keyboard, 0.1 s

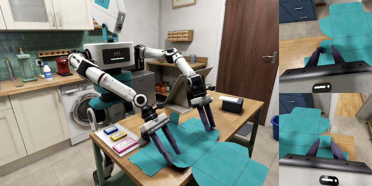R 118 454 532, 47 75 -46, -75 7 -66, 49. L 354 457 740, 25 89 -38, -75 -8 -66, 49. Base. Camera 504, -1 32 95, 100 4 0

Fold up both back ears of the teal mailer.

R> a5 f1 s4 x1 L> d5 f1 w4 x1
